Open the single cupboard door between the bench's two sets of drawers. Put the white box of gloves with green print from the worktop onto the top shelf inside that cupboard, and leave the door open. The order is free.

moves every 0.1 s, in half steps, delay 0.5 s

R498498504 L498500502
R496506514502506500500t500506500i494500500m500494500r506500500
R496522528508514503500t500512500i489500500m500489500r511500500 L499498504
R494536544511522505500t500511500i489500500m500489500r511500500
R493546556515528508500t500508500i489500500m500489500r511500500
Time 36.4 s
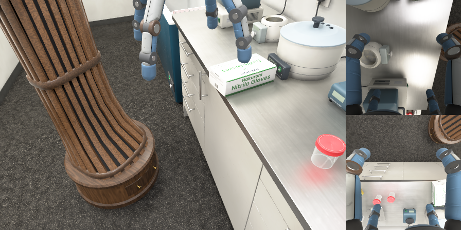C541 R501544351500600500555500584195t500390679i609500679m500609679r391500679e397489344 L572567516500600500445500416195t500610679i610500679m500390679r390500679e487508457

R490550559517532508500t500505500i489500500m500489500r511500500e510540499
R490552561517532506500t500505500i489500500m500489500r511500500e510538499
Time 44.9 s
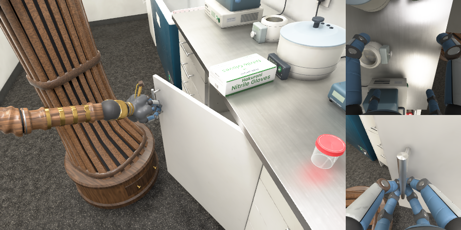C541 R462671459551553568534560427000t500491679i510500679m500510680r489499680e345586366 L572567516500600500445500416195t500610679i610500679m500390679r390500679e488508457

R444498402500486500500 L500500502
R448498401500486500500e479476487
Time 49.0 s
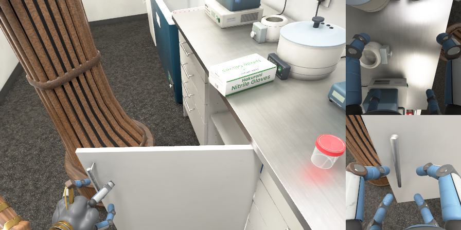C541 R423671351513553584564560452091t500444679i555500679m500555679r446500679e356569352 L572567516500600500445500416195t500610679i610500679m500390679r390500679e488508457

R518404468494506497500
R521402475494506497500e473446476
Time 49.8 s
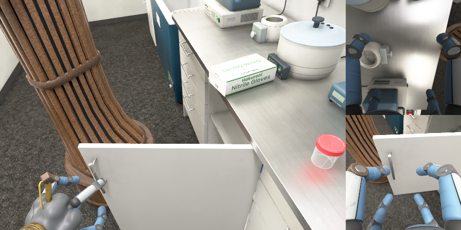C541 R429640335519558579562555445090t500445679i555500679m500555679r446500679e347550342 L572567516500600500445500416195t500610679i610500679m500390679r390500679e488508457

R547438571491512493500e468472500
R550456579491512495500e480478499
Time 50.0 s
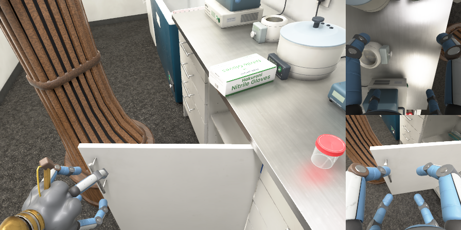C541 R433631338523560577561553441090t500445679i555500679m500555679r446500679e340544341 L572567516500600500445500416195t500610679i610500679m500390679r390500679e488508457

R551472587491512495500e488488500
R551484593493512493500e496494499
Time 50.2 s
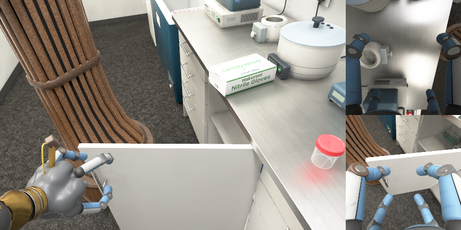C541 R439622344527562574559550436090t500445679i555500679m500555679r446500679e334540340 L572567516500600500445500416195t500610679i610500679m500390679r390500679e488508457

R550492595493512493500e506494497
R548494595491512495500e515490494
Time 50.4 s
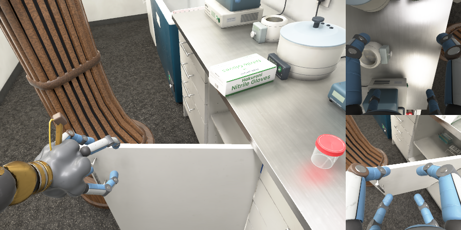C541 R444616351531564570557546432090t500445679i555500679m500555679r446500679e330535340 L572567516500600500445500416195t500610679i610500679m500390679r390500679e488508457

R548492595491512495500e530482490
R550494595491512493500e542470485
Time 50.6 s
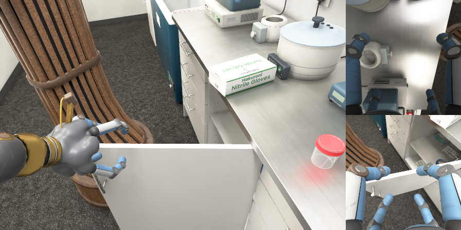C541 R449613360535567566555542428090t500445679i555500679m500555679r446500679e328533340 L572567516500600500445500416195t500610679i610500679m500390679r390500679e488508457

R551494593491512495500e555464483
R549494593491512495500e573450481
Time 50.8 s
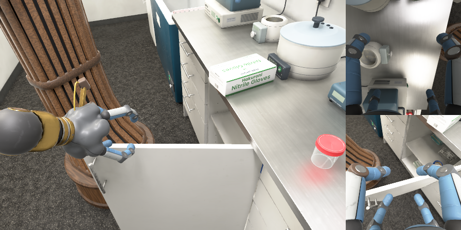C541 R455612370539568562552539424090t500445679i555500679m500555679r446500679e328531340 L572567516500600500445500416195t500610679i610500679m500390679r390500679e488508457

R547496589491510495500
R539496574491508495500
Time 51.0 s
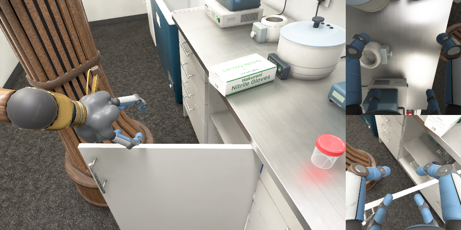C541 R459611378542569559550536421090t500445679i555500679m500555679r446500679e329530339 L572567516500600500445500416195t500610679i610500679m500390679r390500679e488508457

R529494556495506495500
R514496532
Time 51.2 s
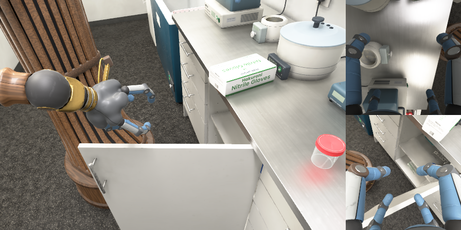C541 R464611388546570554547532418090t500445679i555500679m500555679r446500679e333526338 L572567516500600500445500416195t500610679i610500679m500390679r390500679e488508457

Re516492498
hold
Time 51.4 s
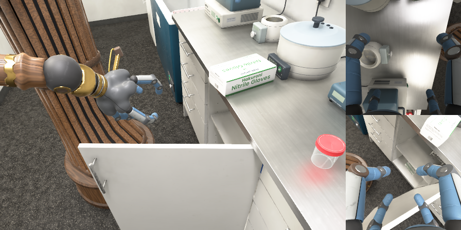C541 R471610399550572549544528414090t500445679i555500679m500555679r446500679e346516335 L572567516500600500445500416195t500610679i610500679m500390679r390500679e488508457

R500500502498500500500
hold
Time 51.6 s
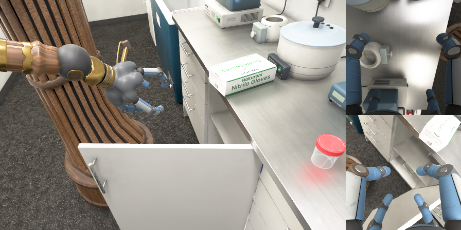C541 R474610405552572546542526413090t500445679i555500679m500555679r446500679e354510334 L572567516500600500445500416195t500610679i610500679m500390679r390500679e488508457

hold
R499498504t500480500i514500500m500515500r510500501
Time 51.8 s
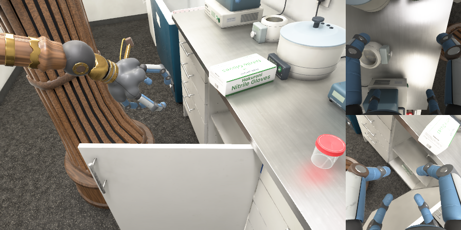C541 R475610406553572546542525413090t500445679i555500679m500555679r446500679e356508334 L572567516500600500445500416195t500610679i610500679m500390679r390500679e488508457

Rt500470501m500518502r508500502
Rt500472500i514500500m500518501r513500498
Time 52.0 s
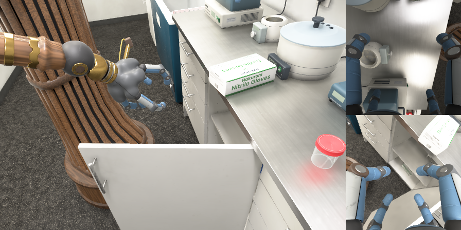C541 R475610406553572546542525413090t500445679i555500679m500555679r446500679e356508334 L572567516500600500445500416195t500610679i610500679m500390679r390500679e487508457

Rm500519500r517500495
Rt500495499i504500500m500519499r517500494
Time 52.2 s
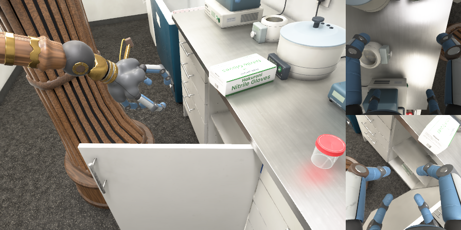C541 R475610406553572545542525413090t500445679i555500679m500555679r446500679e356507334 L572567516500600500445500416195t500610679i610500679m500390679r390500679e488508457

Rm500518498r517500493
Rm500514499r516500493
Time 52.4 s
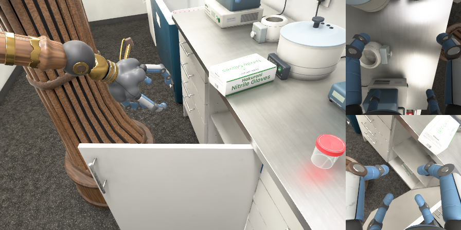C541 R475610406553572545542525413119t500427680i564500679m500566680r452500680e356507334 L572567516500600500445500416195t500610679i610500679m500390679r390500679e488508457

Rm500510499r516500492
Rm500507500r515500491
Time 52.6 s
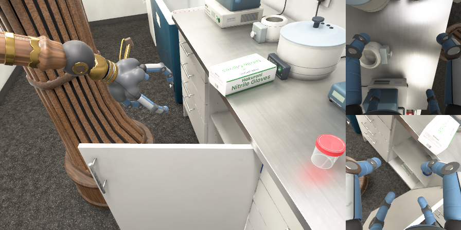C541 R475610406553572545542525413143t500414679i570500679m500576681r460500678e356507334 L572567516500600500445500416195t500610679i610500679m500390679r390500679e488508457

Rr514500490
Rr514500489
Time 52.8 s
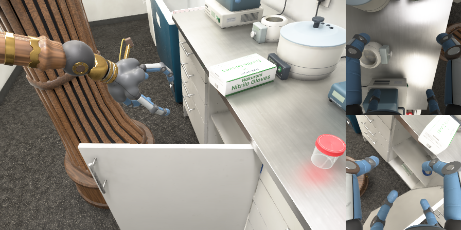C541 R475610406553572545542525413156t500413679i571500679m500588680r471500674e356507334 L572567516500600500445500416195t500610679i610500679m500390679r390500679e488508457

Rr513500489
Rr512500488
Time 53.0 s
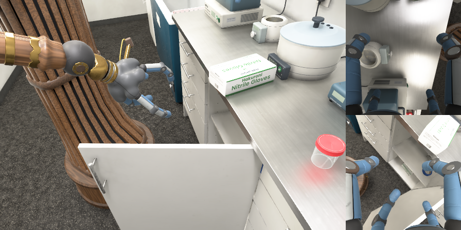C541 R475610406553572545542525413164t500413679i572500679m500596679r481500669e356507334 L572567516500600500445500416195t500610679i610500679m500390679r390500679e488508457

Rr511500488
Rr511500487
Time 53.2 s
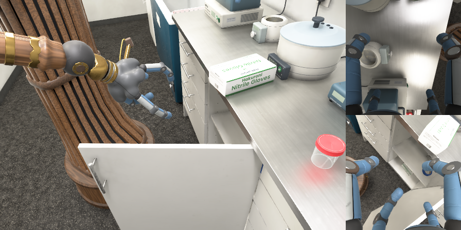C541 R475610406553572545542525413167t500413679i572500679m500599679r488500665e356507334 L572567516500600500445500416195t500610679i610500679m500390679r390500679e488508457

R497498506r510500487
Rr509500486
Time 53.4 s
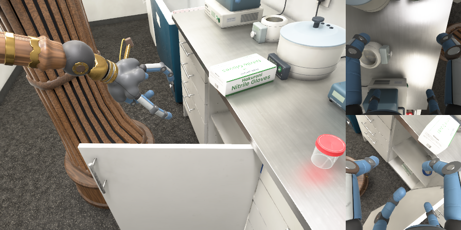C541 R475610406553572545542525413168t500413679i572500679m500600679r496500658e356507334 L572567516500600500445500416195t500610679i610500679m500390679r390500679e488508457

Rr508500486
Rr507500486
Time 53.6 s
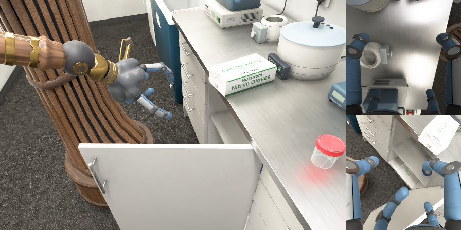C541 R475610406553572545542525413168t500413679i572500679m500600679r504500651e356507334 L572567516500600500445500416195t500610679i610500679m500390679r390500679e488508457

Rr506500486
R513492512498500500500r506500487
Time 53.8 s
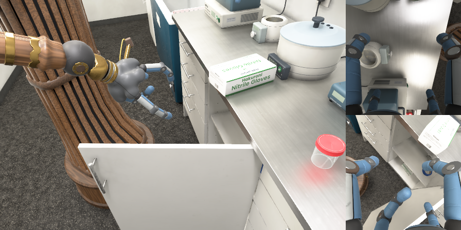C541 R475610406553572545542525413168t500413679i572500679m500600679r512500641e356507334 L572567516500600500445500416195t500610679i610500679m500390679r390500679e488508457

R535480523494502501500r505500490
R560466536490502503500
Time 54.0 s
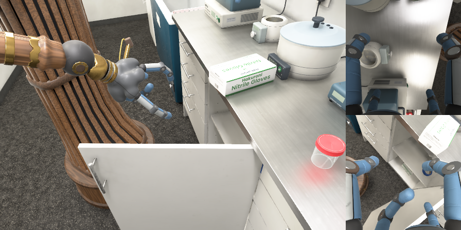C541 R475610406553572545542525413168t500413679i572500679m500600679r516500634e356507334 L572567516500600500445500416195t500610679i610500679m500390679r390500679e488508457

R577456546487502504500
R586454551486502502500
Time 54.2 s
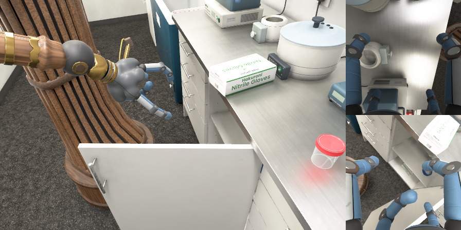C541 R475610406553572545542525413168t500413679i572500679m500600679r520500626e356507334 L572567516500600500445500416195t500610679i610500679m500390679r390500679e488508457

R588458552484502502500e608488520
R590466550484502502500e617486529
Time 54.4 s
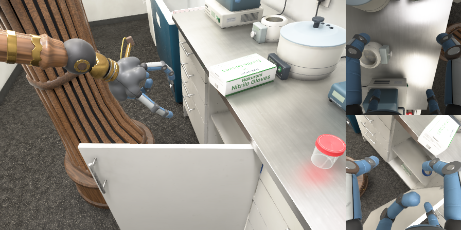C541 R478608408553573544541523412168t500413679i572500679m500600679r524500616e361506334 L572567516500600500445500416195t500610679i610500679m500390679r390500679e488508457

R595474548486502502500e620488538
R597486547488502502500e619496546
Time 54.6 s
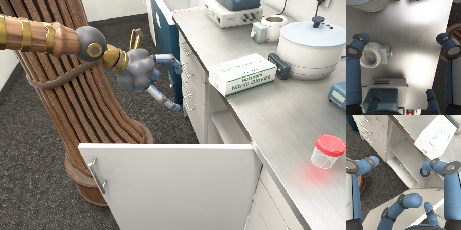C541 R486604413552576540540520411168t500413679i572500679m500600679r526500614e370504335 L572567516500600500445500416195t500610679i610500679m500390679r390500679e488508457

R599494547488502500500e614498551
R597500545488502500500e610508556
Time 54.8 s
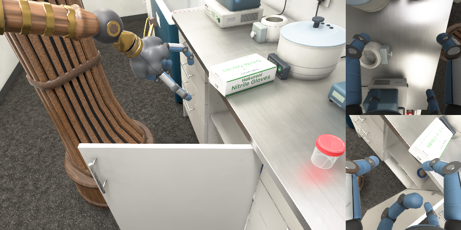C541 R494600417551577537540517410168t500413679i572500679m500600679r526500614e375505336 L572567516500600500445500416195t500610679i610500679m500390679r390500679e488508457

R597502543488500500500e605506562
R586504537490500501500e591508560
